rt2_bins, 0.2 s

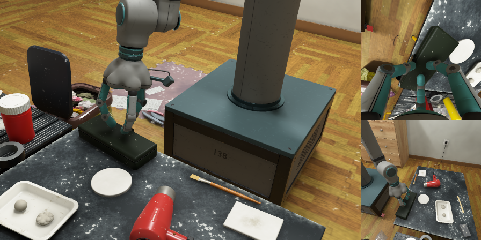R 540 -163 63, 20 -2 -98, 97 -9 21, 32, tips 0 -26 179, 22 13 179, -22 13 179. Camera 1158 397 622, -71 -44 -55, -55 84 4

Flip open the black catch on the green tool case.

0 128 128 124 128 128 128 211 128 128 128 128 128 128 128 128 128
